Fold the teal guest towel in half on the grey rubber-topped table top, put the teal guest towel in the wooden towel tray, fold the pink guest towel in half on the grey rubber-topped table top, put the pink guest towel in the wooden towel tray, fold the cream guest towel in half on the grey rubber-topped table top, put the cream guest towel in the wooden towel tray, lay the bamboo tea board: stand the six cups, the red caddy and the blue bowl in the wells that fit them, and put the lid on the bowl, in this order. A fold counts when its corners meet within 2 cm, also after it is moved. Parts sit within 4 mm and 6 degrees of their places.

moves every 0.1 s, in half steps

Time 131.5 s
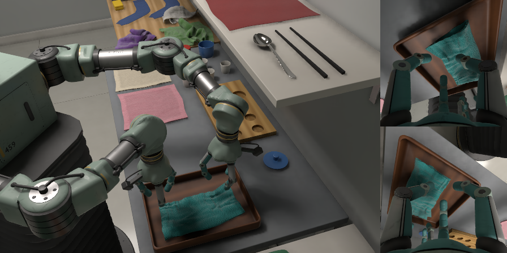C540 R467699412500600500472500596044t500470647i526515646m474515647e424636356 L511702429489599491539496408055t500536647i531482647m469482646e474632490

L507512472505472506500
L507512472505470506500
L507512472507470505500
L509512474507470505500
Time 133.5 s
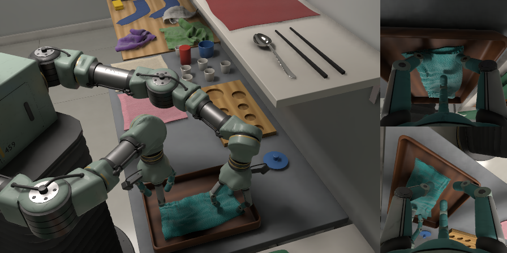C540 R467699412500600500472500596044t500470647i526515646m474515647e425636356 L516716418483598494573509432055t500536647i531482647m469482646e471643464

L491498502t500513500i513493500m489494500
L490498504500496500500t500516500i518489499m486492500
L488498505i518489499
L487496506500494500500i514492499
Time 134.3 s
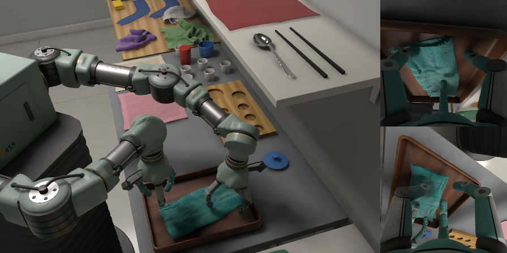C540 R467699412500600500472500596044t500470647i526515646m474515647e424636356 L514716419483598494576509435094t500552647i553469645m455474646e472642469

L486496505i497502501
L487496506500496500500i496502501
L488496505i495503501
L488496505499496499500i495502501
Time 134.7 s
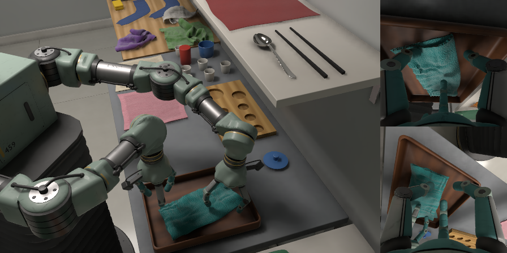C540 R467699412500600500472500596044t500470647i526515646m474515647e425636356 L513715420483598494577509437091t500552647i549472646m455474646e473642472

Li495502500
Li495502500
hold
L494498500
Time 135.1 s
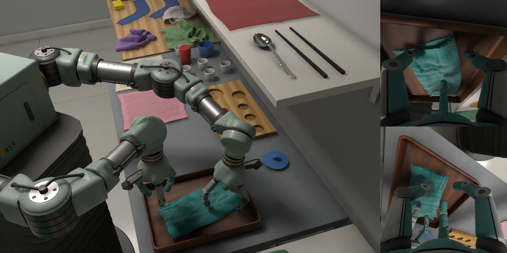C540 R467699412500600500472500596044t500470647i526515646m474515647e425636356 L513715420484598493578508437088t500552647i545474646m455474646e473642474

hold
hold
hold
hold
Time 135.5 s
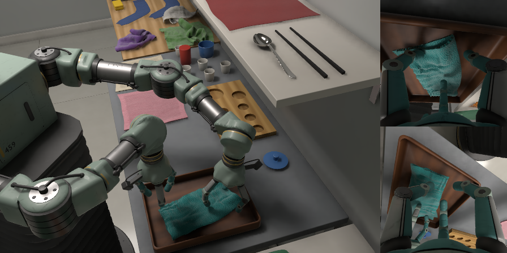C540 R467699412500600500472500596044t500470647i526515646m474515647e424636356 L513715420484598493577508437088t500552647i545474646m455474646e473642474

Li499501501
hold
hold
L496496504496496498500t500492500i492504500m508504500
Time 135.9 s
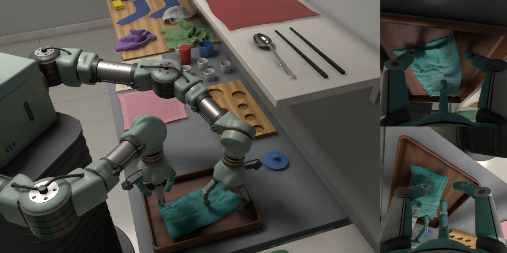C540 R467699412500600500472500596044t500470647i526515646m474515647e425636356 L512715420484598493578508437087t500552647i544475647m455474646e473642474

L497494505490494498500t500488500i490506499m511506500
L498494510486492496500t500488500i490506499
L499494511485492495500t500488500i489506500m510506500
L498494513486492496500t500498500i499501500m501501500
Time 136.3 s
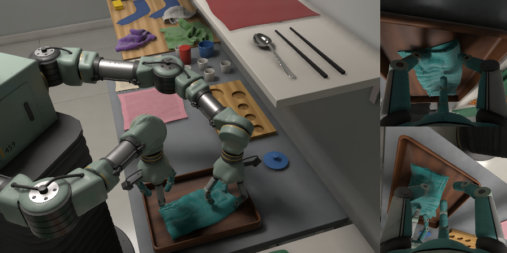C540 R467699412500600500472500596044t500470647i526515646m474515647e425636356 L513715421486598486580503440060t500538647i533481647m467481646e474642480

L499494511490492498500t500493498i491505498m509505498
L499494511492492499500t500496500i497502500m503501500
L499496508494492500500t500495500i496502500m504502500
L501498510497490503500t500497501i498501501m502501501
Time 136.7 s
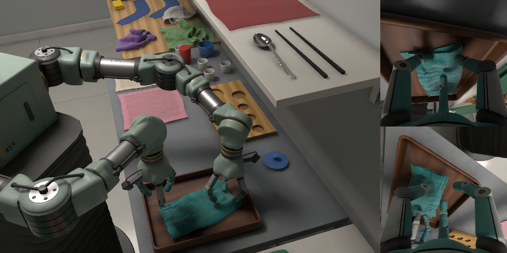C540 R467699412500600500472500596044t500470647i526515646m474515647e424636356 L513715423487597481583500444051t500533646i529483646m471483646e474643485

L499498508500490503500t500493498i490506497m510506497
L501500510504488504500t500499500i499501500m502501500
L501500507507488507500t500494498i493504498m507504498
L501502507511486509500t500502501i504498502m496498502
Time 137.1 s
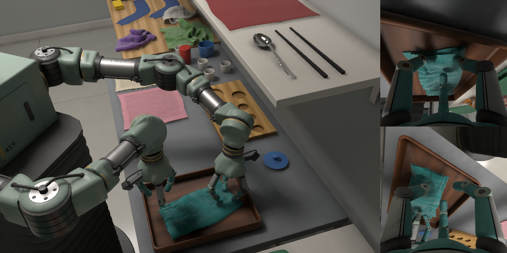C540 R467699412500600500472500596044t500470647i526515646m474515647e424636356 L514715424485597482586503449039t500528645i523487645m477486645e474643485

L502502506512486511500t500502501
L501502504514490509500
L500500503514494509500
L497500500512498508500i503498500
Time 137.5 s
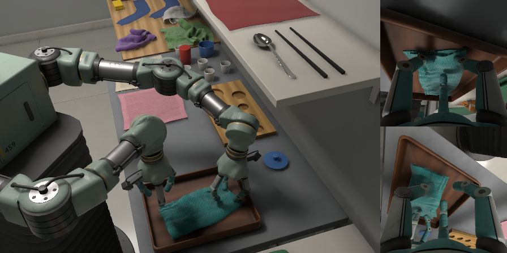C540 R467699412500600500472500596044t500470647i526515646m474515647e424636356 L515716425481597488588511454045t500530646i525486646m473484647e474643479

L496500498
L496500498505500503500
hold
Lt500502500i502498501
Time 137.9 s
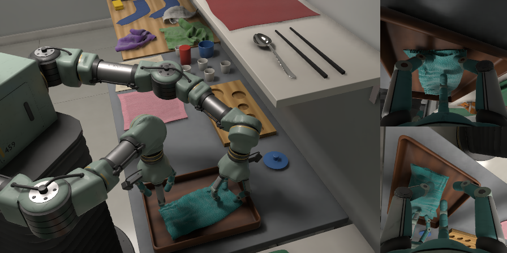C540 R467699412500600500472500596044t500470647i526515646m474515647e425636356 L515716425479597491588515454046t500530646i527484646m473484647e473643474

hold
Li502499501
hold
Lt500503501
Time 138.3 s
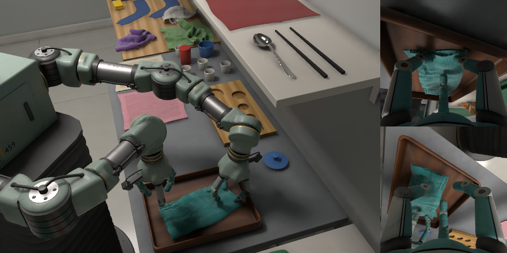C540 R467699412500600500472500596044t500470647i526515646m474515647e425636356 L515716425479597491588515454047t500530646i528484647m473484647e473643474

hold
hold
L496498501504500502500
L496500498507500505500
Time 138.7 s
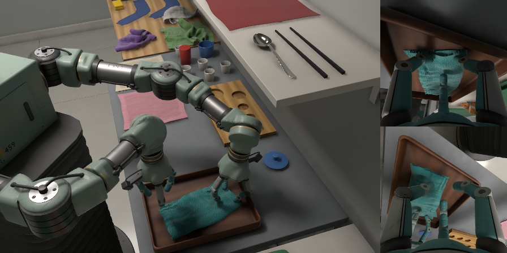C540 R467699412500600500472500596044t500470647i526515646m474515647e425636356 L515716425478597491588515455047t500531646i528484647m473484647e473643474

Lt500503502
Li501500501
hold
L493500501t500504501
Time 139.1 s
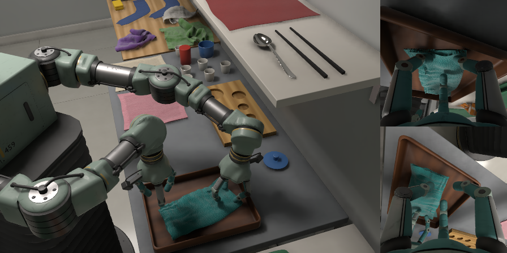C540 R467699412500600500472500596044t500470647i526515646m474515647e425636356 L515716425477597493588518455047t500530647i528484647m473484647e472644470

Li499500500
Lt500505501
Lt500508501i502498500m497499500
L491500502500498500500t500518500i511493499m490494500
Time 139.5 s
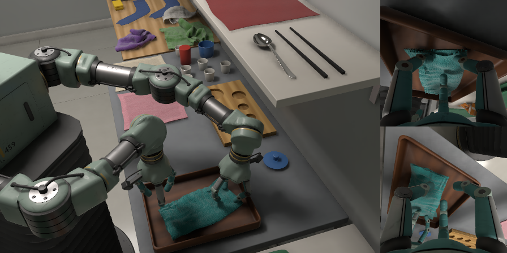C540 R467699412500600500472500596044t500470647i526515646m474515647e425636356 L515716425477597493588518455049t500532647i528484647m472484647e472644470

L488500505499498499500t500520500i513492499
L487500506t500520500i513492499
L486500505499498499500t500515500i509495499
R499498499 L486500505
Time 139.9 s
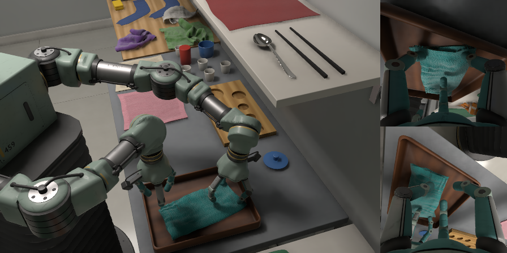C540 R467699412500600500472500596044t500470647i526515646m474515647e425636356 L514716425478597492588516456077t500548646i541476646m463478647e473643474

L487500503t500499500i496503500m505503499
L487500503500498500500t500486499i484509498m515509496
L486500505t500477496i473515494m524514492
L487500503500498500500t500475495i472516491m525515490
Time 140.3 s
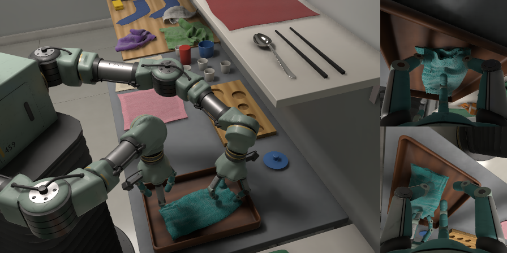C540 R467699412500600500472500596044t500470647i526515646m474515647e424636356 L512716426479597492589516457041t500534644i525486643m479488642e474642477

Lt500484497i483510495m514508495
Lt500493500i495503500m504502501
Lt500499502i503498504m497498505
L494496500t500501503i505497505m496498505
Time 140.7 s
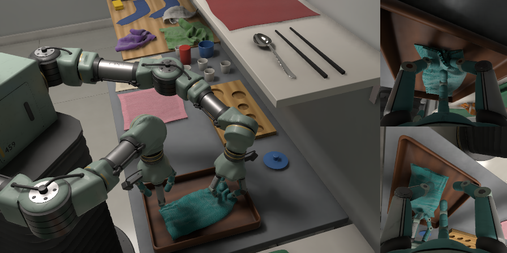C540 R467699412500600500472500596044t500470647i526515646m474515647e424636356 L512716426479597492589516457022t500523643i516491642m487492642e474643478

Lt500502502i505498503m496498503
Li503498502m498499502
Lt500501501m498499502
Li502499502m498499502
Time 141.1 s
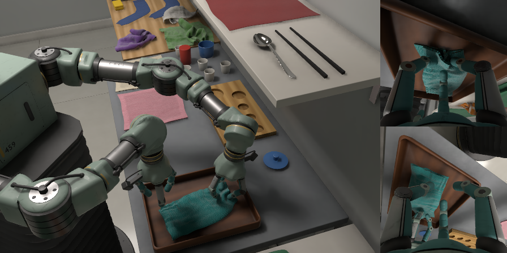C540 R467699412500600500472500596044t500470647i526515646m474515647e424636356 L512716426479597492589516457028t500524645i519489645m483490645e474642478

Lt500508502i503498502m497498502
Lt500513502i510494502m491495501
Lt500512501i509495501
Li509495500m492495500
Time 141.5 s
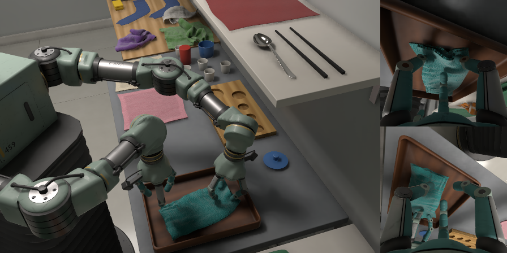C540 R467699412500600500472500596044t500470647i526515646m474515647e424636356 L512716426479597492589516457046t500534646i527484647m476486646e474642478

Li507496500m491495500
Lm492496500
hold
hold
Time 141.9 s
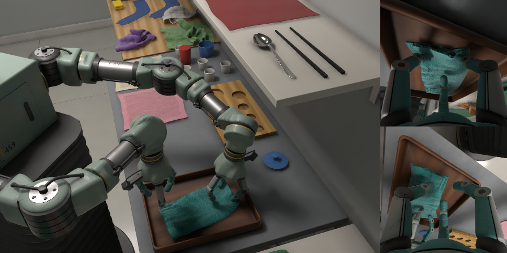C540 R467699412500600500472500596044t500470647i526515646m474515647e424636356 L512716426479597492589516457057t500535646i532481646m468482646e474642478

hold
hold
Lt500510500i511494500
hold
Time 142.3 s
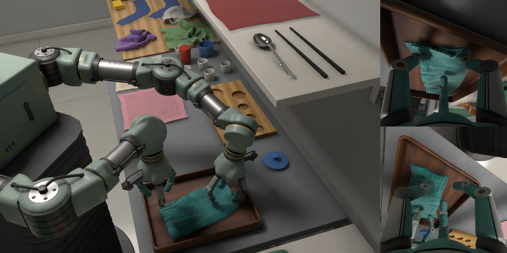C540 R467699412500600500472500596044t500470647i526515646m474515647e424636356 L512716426479597492589516457062t500539646i535479646m467482646e474642478

Li511494500
hold
Lt500503501
hold
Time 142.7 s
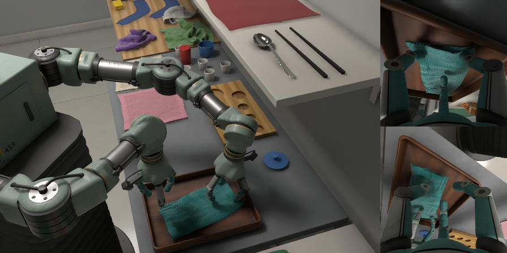C540 R467699412500600500472500596044t500470647i526515646m474515647e424636356 L512716426479597492589516457070t500542646i543475646m467482646e474642478

hold
hold
hold
L497498500507500505500
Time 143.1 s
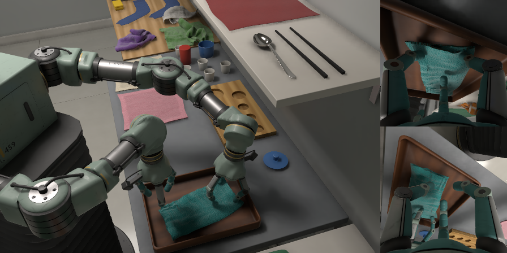C540 R467699412500600500472500596044t500470647i526515646m474515647e424636356 L512716426479597492589516457070t500542646i543475646m467482646e474642478

L499496499512500508500
L500496497519500513500
L498494494519500513500
L496494496
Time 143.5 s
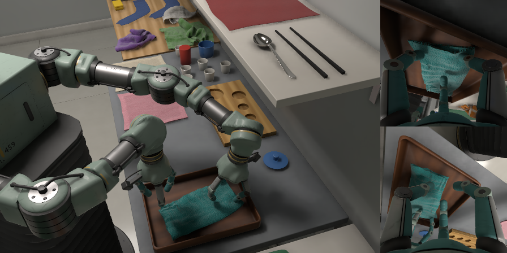C540 R467699412500600500472500596044t500470647i526515646m474515647e424636356 L513715426473596500588524459070t500541646i544475646m467482646e472643468

L493496498508500506500
hold
hold
hold
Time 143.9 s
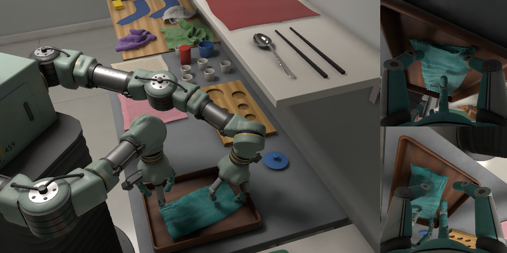C540 R467699412500600500472500596044t500470647i526515646m474515647e424636356 L513715425472596502587526459070t500542646i544475646m467482646e470644462

hold
L493496501500500500500
hold
hold
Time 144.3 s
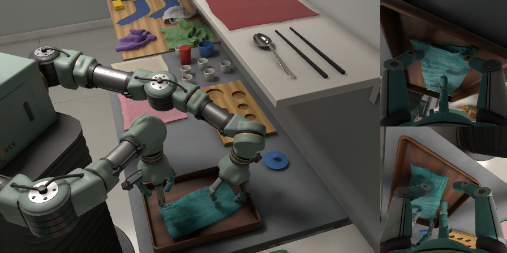C540 R467699412500600500472500596044t500470647i526515646m474515647e424636356 L513715425472596502587526459070t500542646i544475646m467482646e470644461

hold
hold
Li497502500
Li491505501
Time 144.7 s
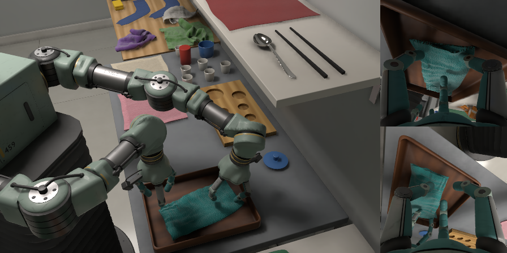C540 R467699412500600500472500596044t500470647i526515646m474515647e425636356 L513714425472596502587526459070t500542646i543475646m467482646e470644461

Li493504502
Li493504502
Li493504501
Li491505500
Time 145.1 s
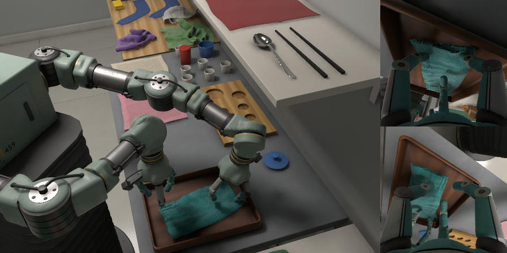C540 R467699412500600500472500596044t500470647i526515646m474515647e424636356 L513714425472596502587526459063t500542646i534480648m467482646e470644461

Li491505500
Li491505499
Li491505499
Li491505499
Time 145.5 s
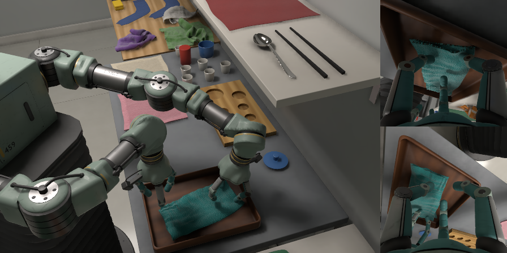C540 R467699412500600500472500596044t500470647i526515646m474515647e424636356 L513714425472596502587526459055t500542646i524486648m467482646e470644461

Li492505499
hold
hold
hold
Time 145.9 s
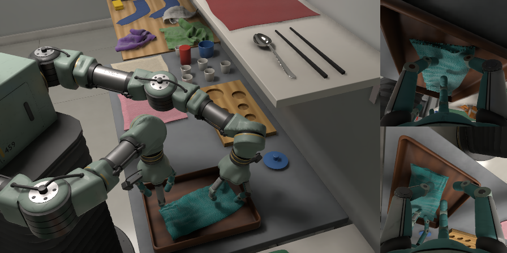C540 R467699412500600500472500596044t500470647i526515646m474515647e424636356 L513714425472596502587526459050t500542646i517490647m467482646e470644461

L491502505496500496500
L490504506489500491500
L488506508484500488500
L490504506481500487500
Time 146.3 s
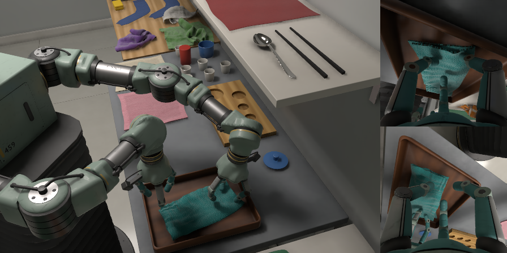C540 R467699412500600500472500596044t500470647i526515646m474515647e424636356 L513715426476597497588520458051t500543646i517490647m467482646e472642470

L490502504484500490500
hold
hold
hold
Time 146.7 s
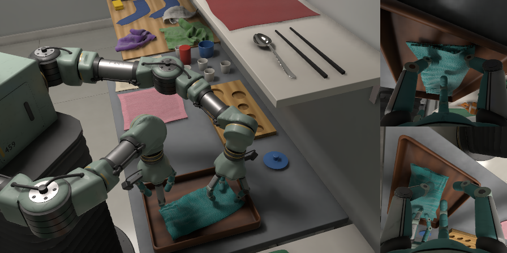C540 R467699412500600500472500596044t500470647i526515646m474515647e424636356 L512716426479597491589515457051t500543646i517490647m467482646e474642479

hold
hold
Li506496499
hold
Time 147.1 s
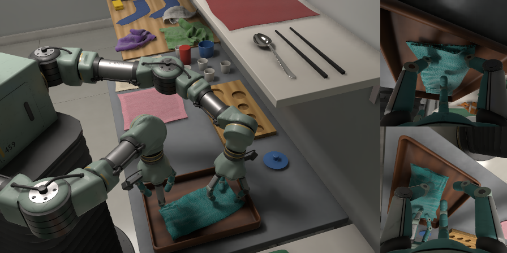C540 R467699412500600500472500596044t500470647i526515646m474515647e424636356 L512716426479597491589515457053t500544646i519489646m467482646e474642479

Li507496499
Li509495500
Li509495501
Li510494501
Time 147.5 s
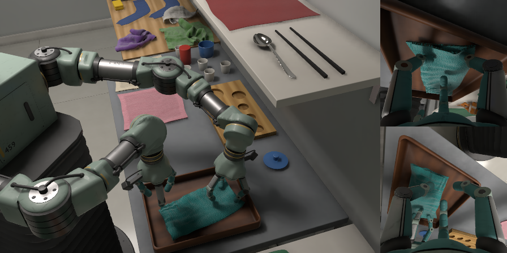C540 R467699412500600500472500596044t500470647i526515646m474515647e424636356 L512716426479597491589515457060t500544646i528484646m467482646e474642479

Li510494500
hold
Li505497500
hold
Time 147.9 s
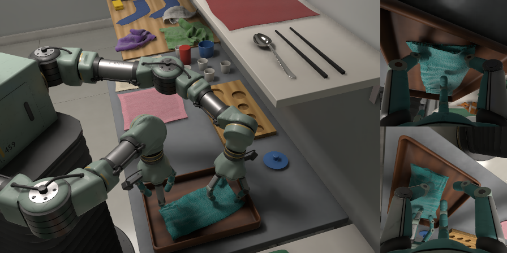C540 R467699412500600500472500596044t500470647i526515646m474515647e424636356 L512716426479597491589515457066t500544646i536479646m467482646e474642479

hold
L496498501496500496500
L494494502489500491500
L494492505482500486500
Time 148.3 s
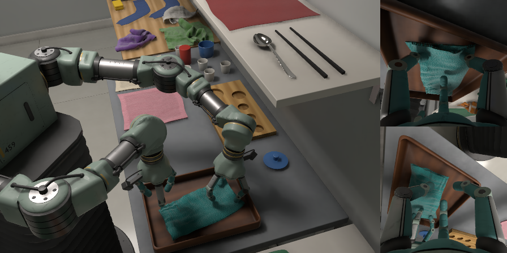C540 R467699412500600500472500596044t500470647i526515646m474515647e424636356 L512715426482598488589511456066t500544646i536479646m467482646e474642481

L493488507475500484500
L493486507474500483500
L491486505474500483500
L491488508481500487500
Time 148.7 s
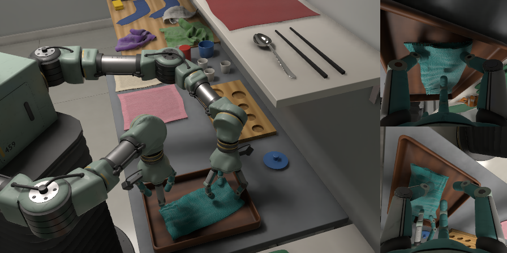C540 R467699412500600500472500596044t500470647i526515646m474515647e424636356 L512714427490596475590498456067t500545647i536479646m467482646e474643494

L491492511
L494494511
L494496508
hold
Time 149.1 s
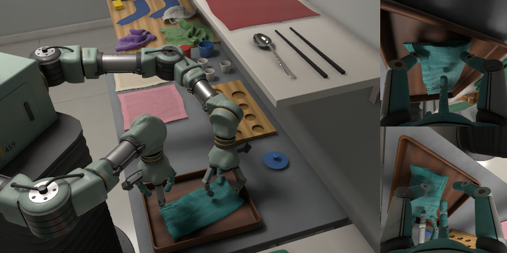C540 R467699412500600500472500596044t500470647i526515646m474515647e424636356 L511713428492596472589494456067t500545647i536479646m467482646e473644500

hold
hold
L496496504
L494498511
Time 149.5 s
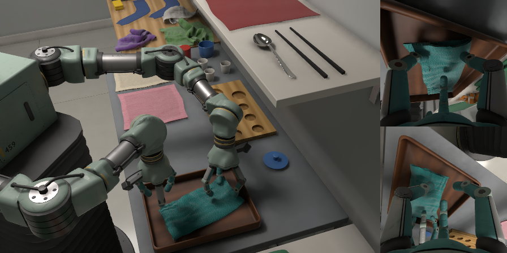C540 R467699412500600500472500596044t500470647i526515646m474515647e424636356 L511714428492596472589494456067t500545647i536479646m467482646e473644500

L492498515
L490498519
L489496521
L490496522
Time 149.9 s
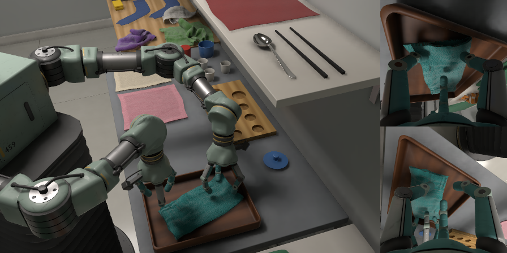C540 R467699412500600500472500596044t500470647i526515646m474515647e424636356 L510714431492596472589494456067t500545647i536479646m467482646e473644503

L492496521
L492498518
L492498512
hold
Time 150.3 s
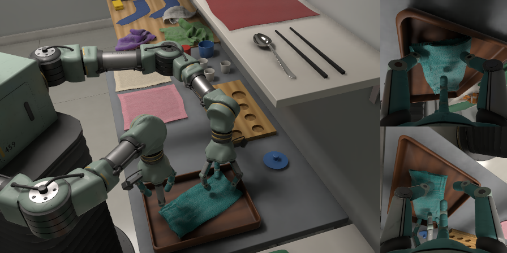C540 R467699412500600500472500596044t500470647i526515646m474515647e424636356 L509714434492596472589494456067t500545647i536479646m467482646e472643506

hold
L497496500
hold
hold
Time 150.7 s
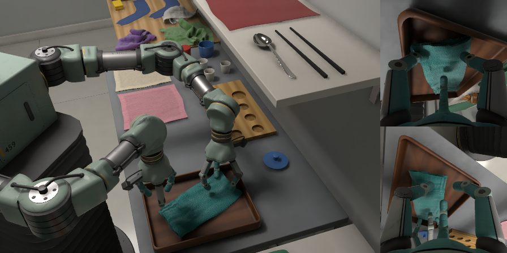C540 R467699412500600500472500596044t500470647i526515646m474515647e424636356 L509714434492596472589495456067t500545647i536479646m467482646e472643507

hold
hold
L499496499
hold
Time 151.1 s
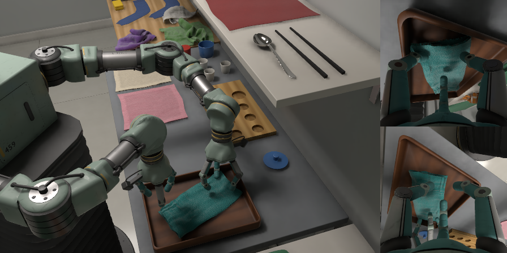C540 R467699412500600500472500596044t500470647i526515646m474515647e424636356 L509714434492596472590495456067t500545647i536479646m467482646e472643507

hold
hold
L496496498
L493494498
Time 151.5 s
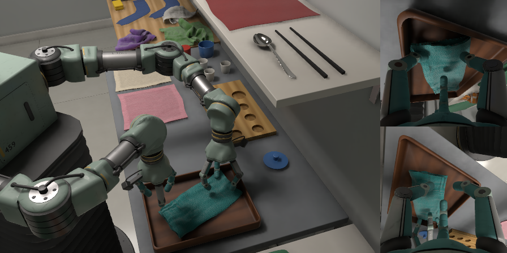C540 R467699412500600500472500596044t500470647i526515646m474515647e424636356 L509713434492596472590495456067t500545647i536479646m467482646e472643506

L489494499
L484494500
L483496499
L482496497
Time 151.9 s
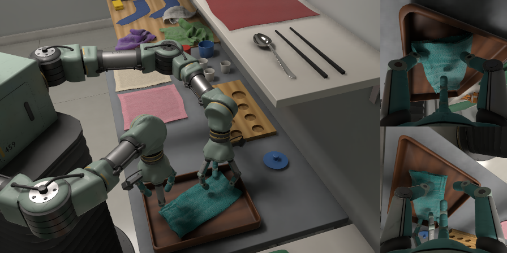C540 R467699412500600500472500596044t500470647i526515646m474515647e424636356 L508713434492596472589494456067t500545647i537479646m467482646e472643508

hold
L490498498
hold
hold
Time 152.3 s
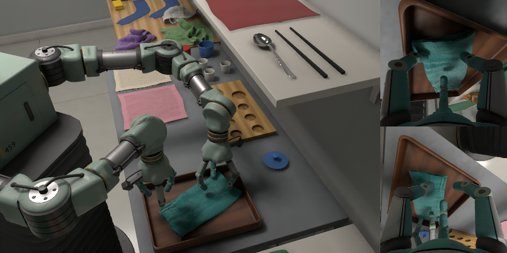C540 R467699412500600500472500596044t500470647i526515646m474515647e424636356 L506713434492596472590495456067t500545647i537479646m467482646e472643508

hold
L496486498
L497476497
L495460494
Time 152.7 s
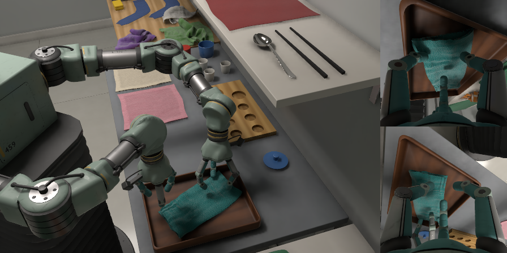C540 R467699412500600500472500596044t500470647i526515646m474515647e424636356 L506711434492596472589494456067t500545647i537479646m467482646e472643508

L495452491
L492456491504500499500
L494466490509500498500
L489474488514500495500
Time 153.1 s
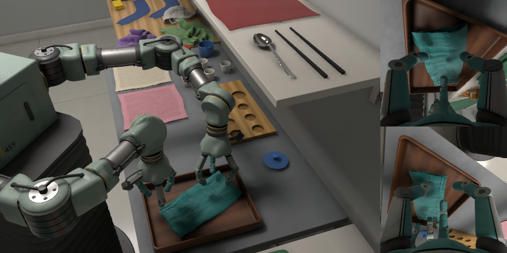C540 R467699412500600500472500596044t500470647i526515646m474515647e424636356 L506706433493596474589495456067t500545647i537479646m467482646e472639507

L488474484522500494500
L487472482524498494500
L486472481527498492500
L484472482527498492500
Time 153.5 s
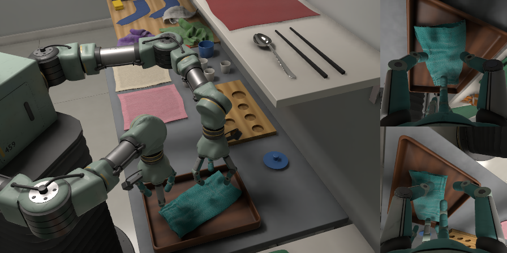C540 R467699412500600500472500596044t500470647i526515646m474515647e424636356 L504702430496599486590497456067t500545647i537479646m467482646e473634501

L484472482526500493500
L487476485523500493500
L489480488517500495500
L493486493
